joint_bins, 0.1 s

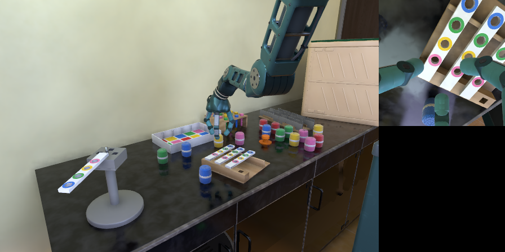R joints 24 23 69 26 -60 138, 537 -159 129, 0 0 -100, -98 -20 0, 48, tips 0 -32 152, 28 16 153, -28 16 152. Torso joints 756. Base. Camera -167 448 475, 79 -52 -32, -56 -83 -4

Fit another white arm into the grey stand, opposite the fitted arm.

128 129 121 130 133 125 83 128 128 128 128 128 128 128 128 128 128 128 128 128
